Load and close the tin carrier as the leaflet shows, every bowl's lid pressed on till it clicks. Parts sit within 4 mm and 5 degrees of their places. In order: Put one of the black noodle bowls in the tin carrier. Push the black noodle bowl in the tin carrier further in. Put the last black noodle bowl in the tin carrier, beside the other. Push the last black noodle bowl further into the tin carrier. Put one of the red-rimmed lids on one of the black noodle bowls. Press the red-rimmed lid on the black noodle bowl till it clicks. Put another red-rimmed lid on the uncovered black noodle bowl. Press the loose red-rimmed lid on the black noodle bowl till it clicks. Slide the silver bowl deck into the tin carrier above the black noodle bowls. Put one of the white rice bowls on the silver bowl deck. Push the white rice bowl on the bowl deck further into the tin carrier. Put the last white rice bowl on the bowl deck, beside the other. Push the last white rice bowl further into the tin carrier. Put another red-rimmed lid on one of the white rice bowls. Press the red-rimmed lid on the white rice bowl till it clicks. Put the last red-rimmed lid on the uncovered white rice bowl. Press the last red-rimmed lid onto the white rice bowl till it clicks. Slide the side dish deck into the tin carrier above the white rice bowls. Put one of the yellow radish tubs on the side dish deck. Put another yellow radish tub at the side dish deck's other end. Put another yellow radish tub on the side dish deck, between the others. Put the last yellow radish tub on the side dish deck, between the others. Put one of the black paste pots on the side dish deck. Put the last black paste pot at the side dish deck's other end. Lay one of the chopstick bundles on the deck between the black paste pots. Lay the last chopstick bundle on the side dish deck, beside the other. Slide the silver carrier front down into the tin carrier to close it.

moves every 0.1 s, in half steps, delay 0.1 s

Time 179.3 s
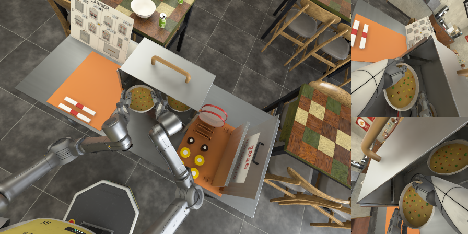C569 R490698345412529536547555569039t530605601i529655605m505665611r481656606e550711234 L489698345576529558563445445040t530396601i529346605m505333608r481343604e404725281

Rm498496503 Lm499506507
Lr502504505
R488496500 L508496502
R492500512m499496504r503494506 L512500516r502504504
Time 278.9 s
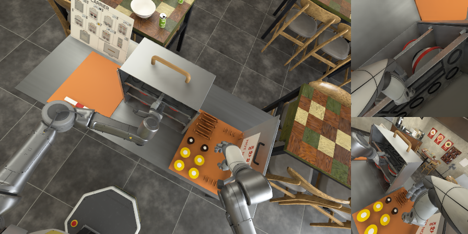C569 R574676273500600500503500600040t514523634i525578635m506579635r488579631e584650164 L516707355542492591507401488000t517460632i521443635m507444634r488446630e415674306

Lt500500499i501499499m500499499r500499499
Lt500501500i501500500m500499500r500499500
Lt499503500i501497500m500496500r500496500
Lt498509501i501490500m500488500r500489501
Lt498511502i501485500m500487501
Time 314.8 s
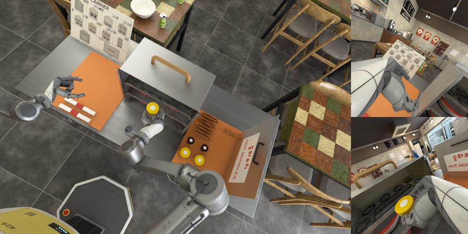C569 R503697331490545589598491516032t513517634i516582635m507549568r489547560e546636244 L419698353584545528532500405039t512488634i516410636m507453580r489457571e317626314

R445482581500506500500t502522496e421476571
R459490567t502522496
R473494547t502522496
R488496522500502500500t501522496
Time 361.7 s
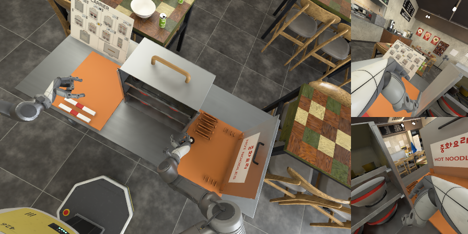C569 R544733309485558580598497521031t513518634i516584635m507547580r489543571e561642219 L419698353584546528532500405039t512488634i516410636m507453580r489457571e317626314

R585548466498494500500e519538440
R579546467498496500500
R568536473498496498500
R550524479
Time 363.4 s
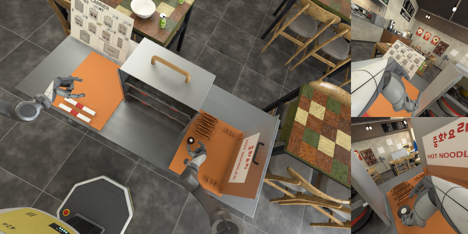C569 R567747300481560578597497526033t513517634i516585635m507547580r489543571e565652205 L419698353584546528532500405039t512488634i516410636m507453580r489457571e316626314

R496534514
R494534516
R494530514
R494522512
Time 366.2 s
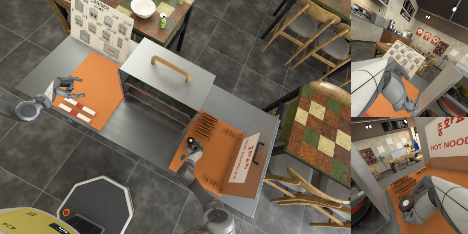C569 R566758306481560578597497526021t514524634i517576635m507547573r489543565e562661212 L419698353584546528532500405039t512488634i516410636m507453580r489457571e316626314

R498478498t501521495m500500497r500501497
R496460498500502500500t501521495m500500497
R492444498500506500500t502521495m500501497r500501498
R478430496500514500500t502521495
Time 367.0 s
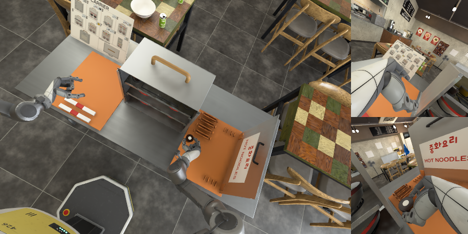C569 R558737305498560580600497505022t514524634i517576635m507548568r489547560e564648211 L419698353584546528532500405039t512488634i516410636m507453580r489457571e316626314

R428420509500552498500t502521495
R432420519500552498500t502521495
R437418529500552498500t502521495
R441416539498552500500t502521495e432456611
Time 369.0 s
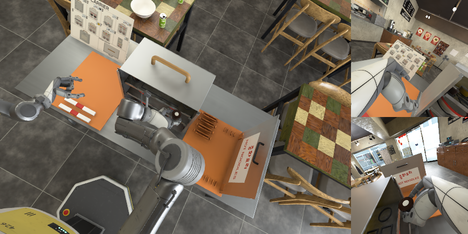C569 R532693324563560549564496423022t514524634i517576635m507548568r489547560e521615261 L419698353584545528532500405039t512488634i516410636m507453580r489457571e317626314

R555506555500498500500
R557508553
R549506545
R537504533502498500500e506536506
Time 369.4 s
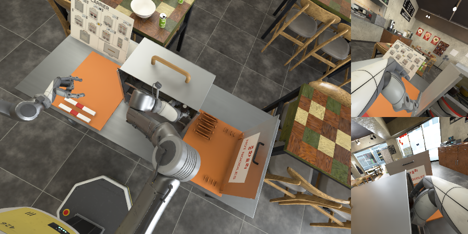C569 R542695336563561549564496423022t514524634i517576635m507548568r489547560e519619263 L419699353584546528532500405039t512488634i516410636m507453580r489457571e317626314

R524504522
R518504514
R510508508
R506508504
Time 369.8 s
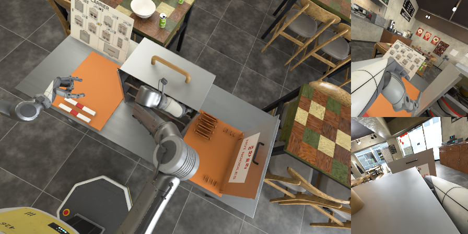C569 R547697341562561550565496424022t514524634i517576635m507548568r489547560e519624264 L419698353584545528532500405039t512488634i516410636m507453580r489457571e317626314

R504506500
hold
hold
R502498496
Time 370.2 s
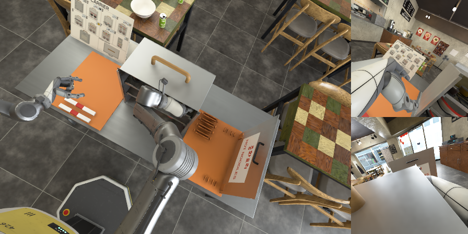C569 R548698342562560550565496424022t514524634i517576635m507548568r489547560e519625264 L419698353584545528532500405039t512488634i516410636m507453580r489457571e317626314

hold
hold
hold
R500498496
Ri502481495
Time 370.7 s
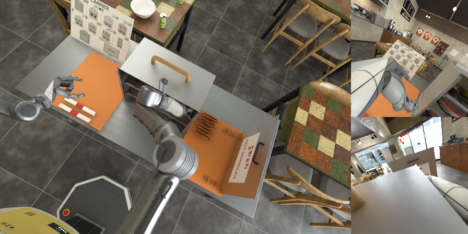C569 R548698342562560550565496424022t514524634i517576635m507548568r489547560e519625264 L419698353584545528532500405039t512488634i516410636m507453580r489457571e317626314

Rt502510498i501491498
Rt500499500i501500500
Ri500501500
Rt500499500
Ri500501500
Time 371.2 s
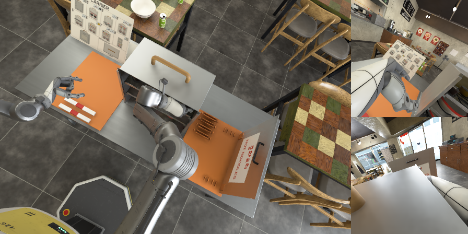C569 R548698342562560550565496424025t514522634i517578636m507548568r489547560e519625264 L419698353584545528532500405039t512488634i516410636m507453580r489457571e317626314

Rt500499500i500501500
Rt499496500i500505500m500500501r500499501
Rm500499506r500498505
Rm500498508r500497507
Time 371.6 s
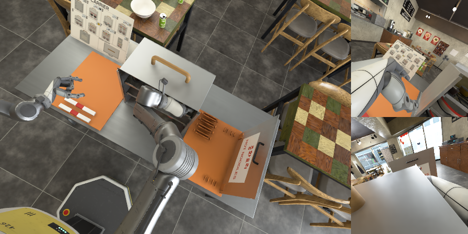C569 R548698342562560550565496424029t514520634i517582636m507548569r489546561e519625264 L419698353584545528532500405039t512488634i516410636m507453580r489457571e317626314

Rm500499508r500497507
Rm499500506r500499506
R500500496
R496500492i499500500
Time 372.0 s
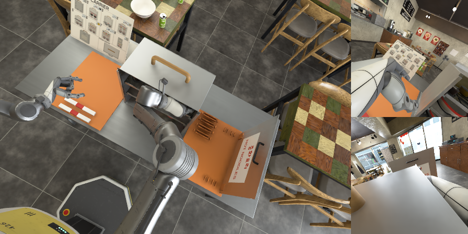C569 R548698342562560550565496424031t513518634i517584636m507547578r489543570e519625264 L419698353584545528532500405039t512488634i516410636m507453580r489457571e317626314

R494498490m500500501r500500501
R488494482
R481492472
R469490463
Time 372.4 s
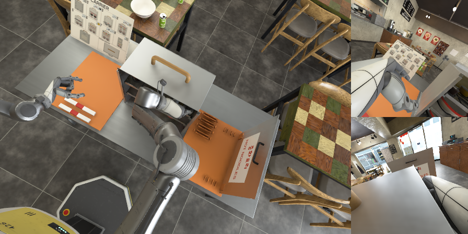C569 R546697339562560550565496424031t513518634i516584636m506547580r489544571e520624264 L419699353584545528532500405039t512488634i516410636m507453580r489457571e317626314

R461488453
R455486445
R453484443
R457484451
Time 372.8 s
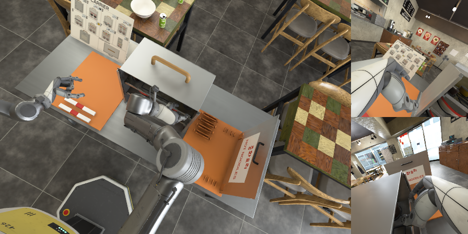C569 R537695330562560551565496424031t513518634i516584636m506547580r489544571e521619262 L419698353584545528532500405039t512488634i516410636m507453580r489457571e317626314

R469486461
R482488474
R492494486
R496498492
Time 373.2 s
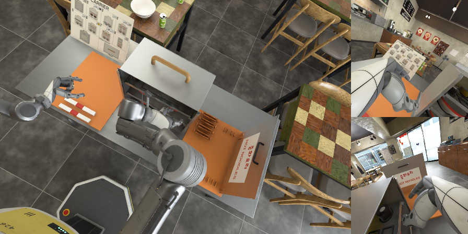C569 R531692323562560550565496424031t513518634i516584636m506547580r489544571e522615260 L419698353584545528532500405039t512488634i516410636m507453580r489457571e317626314

hold
hold
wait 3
R504500496
hold
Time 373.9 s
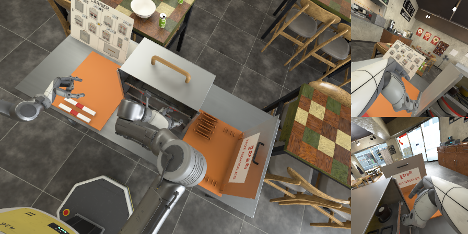C569 R531692323562560550565496424031t513518634i516584636m506547580r489544571e522615260 L419698353584545528532500405039t512488634i516410636m507453580r489457571e317626314

hold
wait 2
Lt499503501i501496501m500500506
Lt498510501i504488501m499497524
Lt497517500i506485500m499473546
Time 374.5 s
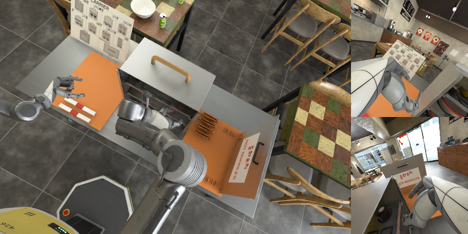C569 R531693323562560550565496424031t513518634i516584636m506547580r489544571e522615260 L419698353584545528532500405043t512490635i517407636m507454584r489457571e317626314

Lt497518498i506487499m500447547
Li506490499m501440528
Lt499506499i504493499m501464507
Lm501482499
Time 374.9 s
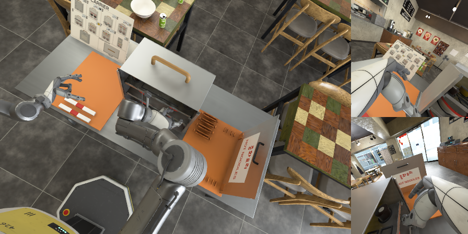C569 R531693323562560550565496424031t513518634i516584636m506547580r489544571e522615260 L419698353584545528532500405099t509509633i525390635m506397636r489457571e317626314

Lm501494500
Lt500498500i500494498m500494500
Lt501492502m500495500
Lt503477504
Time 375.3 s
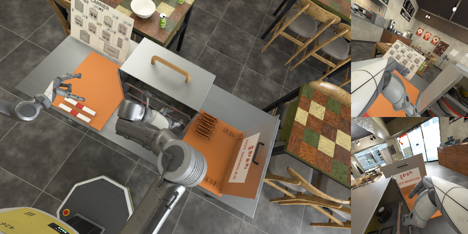C569 R531693323562560550565496424031t513518634i516584636m506547580r489544571e522615260 L419698353584545528532500405104t509509633i526385634m507386635r489457571e317626314

Li500497499
Lt504477501
Lt504477499
Lt504477498
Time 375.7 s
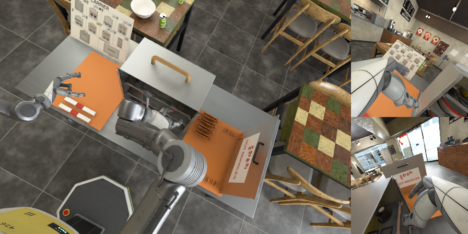C569 R531693323562560550565496424031t513518634i516584636m506547580r489544571e522615260 L419698353584545528532500405084t513482637i526382633m507383635r489457571e317626314

Lt504478496
Lt504479494
Lt504480493
Lt504482493
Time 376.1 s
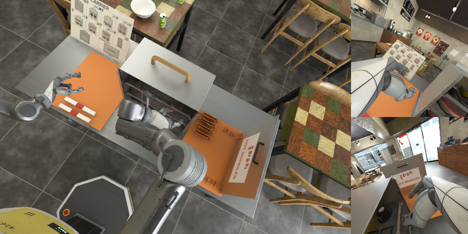C569 R531693323562560550565496424031t513518634i516584636m506547580r489544571e522615260 L419698353584545528532500405055t518454632i526381632m507383635r489457571e317626314

Lt503483493
Lt503487493
Lt502491495
Lt501495496
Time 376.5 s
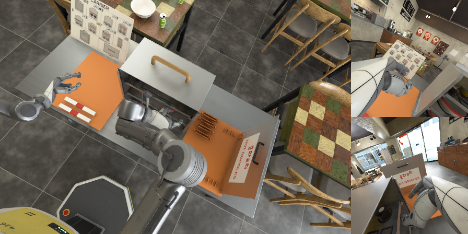C569 R531693323562560550565496424031t513518634i516584636m506547580r489544571e522615260 L419698353584545528532500405035t522434623i526381632m507383635r489457571e317626314

L502498496
hold
hold
R504498494502498500500 L500498496500498498500
R512500482502490500500 L496502494494494492500
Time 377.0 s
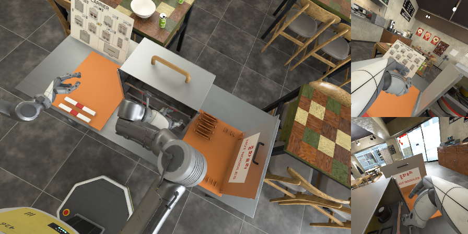C569 R531693323562560550565496424031t513518634i516584636m506547580r489544571e522615260 L419699353584545528532500405032t523430620i526381632m507383635r489457571e317626314

R525502468504480500500e533482469 L492506490488486484500
R543504447506466500500 L488512486482478476500
R557506431508454500500 L486516482477470468500
R565510419508446500500e610498384 L482520480471464461500
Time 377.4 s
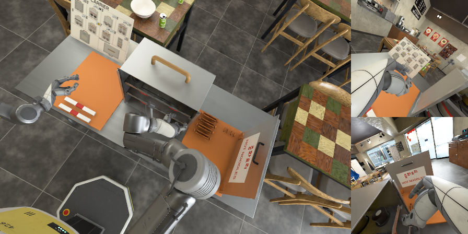C569 R537693316552558562578498437031t513518634i516584636m506547580r489544571e529611253 L416700352586537534542485410032t523430620i526381632m507383635r489457571e316629315

R568512415508442500500e631532348 L482522478467462457500
R570514415510440502500e635556310 L482522478467460455500
R572512415512440500500e618566278 L480522480467460455500
R574510415512438500500e582558262 L480522480467460455500
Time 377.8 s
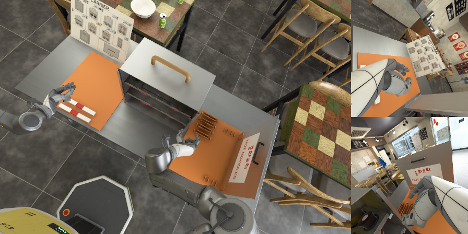C569 R550696301522554581596502472031t513518634i516584636m506547580r489544571e554615223 L412704349583520551554451431032t523430620i526381632m507383635r489457571e316636316

R572508415512438498500e546544263 L480522480467460457500
R567506419512440498500 L480520478467460457500
R561506427510446498500 L480520480467460455500
R551508441506456498500 L480520484467460455500
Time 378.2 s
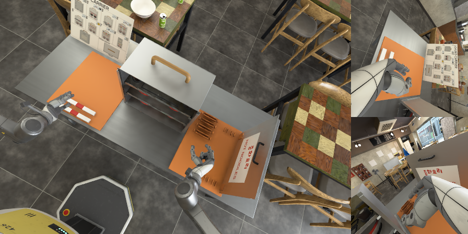C569 R562697285488547587599501513031t513518634i516584636m506547580r489544571e566624178 L408708345570509570549422462032t523430620i526381632m507383635r489457571e316643316

R539508457502470498500e489510428 L480520486467460455500
R524504476500484500500 L480520484465460455500
R510500490 L480518482465460455500
L480516482467462455500
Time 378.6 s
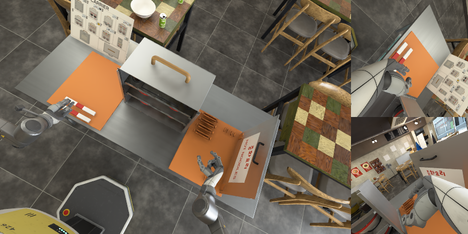C569 R568699278472546584595500531031t513518634i516584636m506547580r489544571e563625161 L403713343550508586526403494032t523430620i526381632m507383635r489457571e313648315

L480516482467462457500e488492492
Re502500504 L480516484467462457500e502458502
L482516484467460455500e510440506
L482516486465460455500e494454494
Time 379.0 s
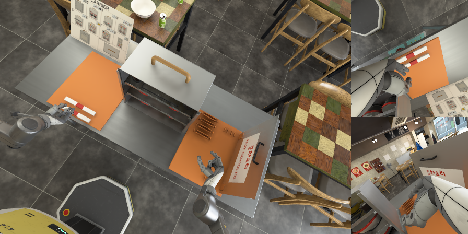C569 R568699278472546584595500531031t513518634i516584636m506547580r489544571e563625160 L399717340529516594491402520032t523430620i526381632m507383635r489457571e311646313

L480514486465460455500e478478480
L478512486465462457500
L478514486465462455500
L478514488467462455500
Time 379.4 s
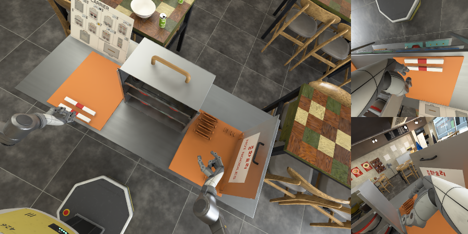C569 R568699278472546584595500531031t513518634i516584636m506547580r489544571e563625160 L394721337509534594454418534032t523430620i526381632m507383635r489457571e307640310

L478514488467462455500
L478514488467462455500
L476514488467462455500
L476518490465460455500
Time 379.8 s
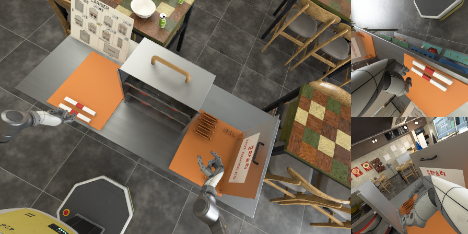C569 R568699278472546584595500531031t513518634i516584636m506547580r489544571e563625160 L390725334498554584422447532032t523430620i526381632m507383635r489457571e298639302

L478520492467460455500
L482528494467462455500
L484536496467462455500
L488546500467462455500
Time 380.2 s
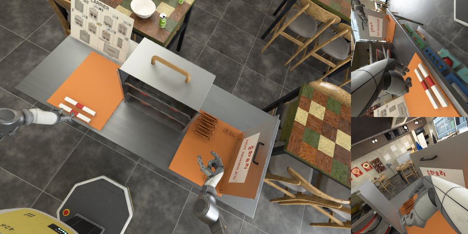C569 R568699278472546584595500531031t513518634i516584636m506547580r489544571e563625160 L386731332497573568403482515032t523430620i526381632m507383635r489457571e291640294

L492552502467462455500
L494554502467460455500e481574472
L494556502467460455500
L496554502467460455500
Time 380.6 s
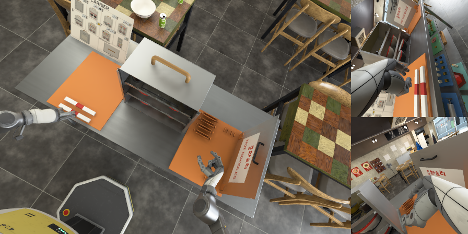C569 R568699278472546584595500531031t513518634i516584636m506547580r489544571e563625161 L385742332507587549402515488032t523430620i526381632m507383635r489457571e287652289

L496554504467460455500
L498546510469462457500
L500538516471466461500
L504526516479474468500
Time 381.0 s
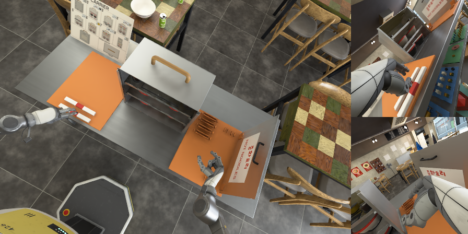C569 R568699278472546584595500531031t513518634i516584636m506547580r489544571e563625160 L385753333524592532418537457032t523430620i526381632m507383635r489457571e282675274

L508516514486480480500
L506508508494488490500
L504502504498496494500
hold
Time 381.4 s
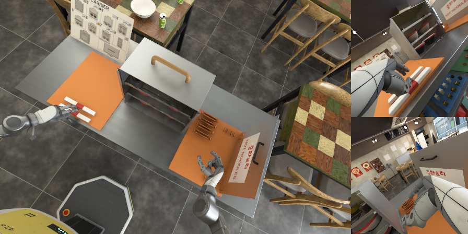C569 R568699278472546584595500531031t513518634i516584636m506547580r489544571e564625161 L387756335532591527429542443032t523430620i526381632m507383635r489457571e284690266

hold
hold
hold
hold
hold
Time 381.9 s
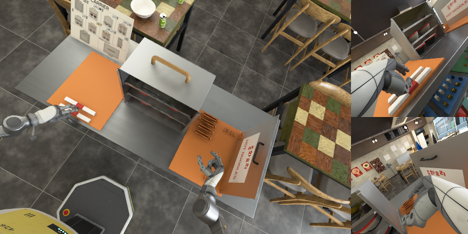C569 R568699278472546584595500531031t513518634i516584636m506547580r489544571e564625161 L387756335533590527429543444032t523430620i526381632m507383635r489457571e285691264

R498498500 L498498500
R496498500
L498500500
hold
hold
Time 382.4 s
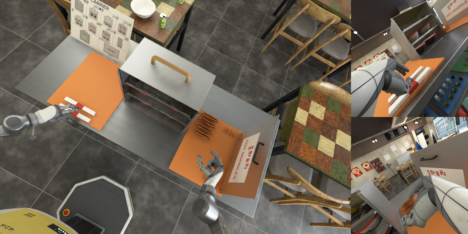C569 R568699278472546584595500531031t513518634i516584636m506547580r489544571e564625161 L387756336533590527429543444032t523430620i526381632m507383635r489457571e285691264

hold
L498510500
L498524502
L498536504
L498540504
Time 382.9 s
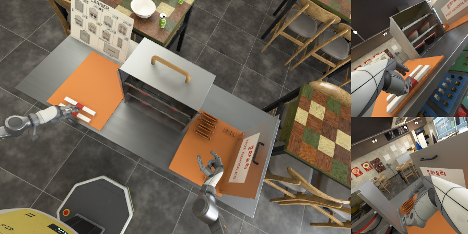C569 R568699278472546584595500531031t513518634i516584636m506547580r489544571e564625161 L387759336533590527429543444032t523430620i526381632m507383635r489457571e286694263

L498532504
L500522502
L500510500
hold
